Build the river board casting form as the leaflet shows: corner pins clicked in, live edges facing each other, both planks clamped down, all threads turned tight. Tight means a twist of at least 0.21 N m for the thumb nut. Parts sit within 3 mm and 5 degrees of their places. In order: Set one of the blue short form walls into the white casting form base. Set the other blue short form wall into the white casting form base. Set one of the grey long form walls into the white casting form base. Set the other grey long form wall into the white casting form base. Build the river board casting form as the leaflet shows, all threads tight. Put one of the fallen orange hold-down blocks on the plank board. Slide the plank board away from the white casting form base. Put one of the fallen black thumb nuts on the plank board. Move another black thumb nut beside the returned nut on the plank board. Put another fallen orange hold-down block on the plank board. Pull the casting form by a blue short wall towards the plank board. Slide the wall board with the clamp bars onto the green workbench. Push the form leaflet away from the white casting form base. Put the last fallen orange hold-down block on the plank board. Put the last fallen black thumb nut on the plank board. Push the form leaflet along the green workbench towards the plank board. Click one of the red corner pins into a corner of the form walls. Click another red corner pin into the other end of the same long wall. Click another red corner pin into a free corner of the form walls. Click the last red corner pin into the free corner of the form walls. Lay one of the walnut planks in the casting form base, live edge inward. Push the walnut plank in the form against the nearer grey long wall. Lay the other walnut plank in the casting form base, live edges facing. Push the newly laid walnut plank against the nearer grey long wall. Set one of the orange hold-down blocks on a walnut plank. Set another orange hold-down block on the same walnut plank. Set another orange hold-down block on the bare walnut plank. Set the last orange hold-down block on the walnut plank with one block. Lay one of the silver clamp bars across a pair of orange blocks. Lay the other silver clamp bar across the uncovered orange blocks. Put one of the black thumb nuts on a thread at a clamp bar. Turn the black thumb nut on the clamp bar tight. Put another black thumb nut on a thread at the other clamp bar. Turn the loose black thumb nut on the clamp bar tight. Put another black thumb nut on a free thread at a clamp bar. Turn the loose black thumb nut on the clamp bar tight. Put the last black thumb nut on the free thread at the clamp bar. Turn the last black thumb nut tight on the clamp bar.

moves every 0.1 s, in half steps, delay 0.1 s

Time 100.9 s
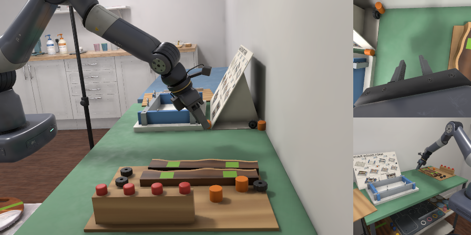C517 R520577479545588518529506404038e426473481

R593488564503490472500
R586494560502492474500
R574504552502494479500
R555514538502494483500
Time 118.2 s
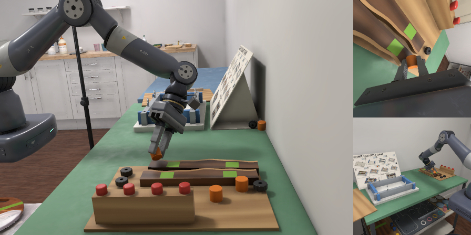C517 R481585442461577450457437435026e437488482

R476498465519480524500
R476498465519478524500
R477498466520478522500
R478496464520480522500
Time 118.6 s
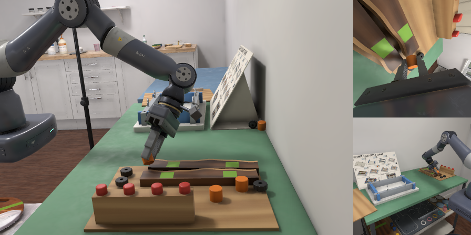C517 R476584434455577455480442421026e436489477

R477496466520480522500
R476498465522480523500
R477496466523480521500
R477496466523480521500
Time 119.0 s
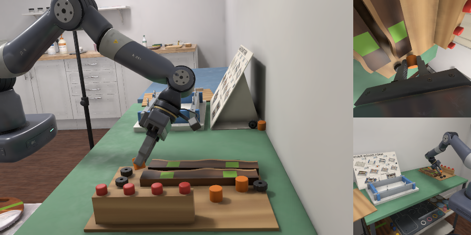C517 R471584426448576460502454411026e435491471

R477496466523480521500
R477498466524480519500
R476498465524480519500
R477498466524480519500
